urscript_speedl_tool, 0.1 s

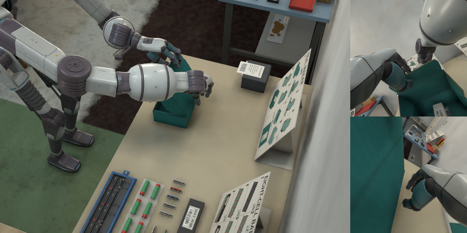R 72 1450 1225, 1 100 0, 47 0 88, 36, tips 22 30 153, 29 86 154, 6 86 154. L -45 1285 1265, 64 75 -20, -71 67 22, 15, tips 22 -39 153, 30 -75 155, 6 -75 154. Base. Camera 2352, -2 79 61, 100 3 0

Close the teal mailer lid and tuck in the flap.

speedl(in_tool([0.000, 0.000, 0.000, 0.00, 0.00, 0.00]), a=5) # right
rq_move(178) # right
set_thumb([0.000, 0.000, 0.000]) # right
set_index([0.000, 0.000, 0.000]) # right
set_middle([0.000, 0.000, 0.000]) # right
speedl(in_tool([0.000, 0.000, 0.000, 0.00, 0.00, 0.00]), a=5) # left
rq_move(237) # left
set_thumb([-0.009, -0.016, 0.000]) # left
set_index([0.000, 0.019, 0.000]) # left
set_middle([0.000, 0.019, 0.001]) # left
set_base([0.000, 0.000, 0.00])
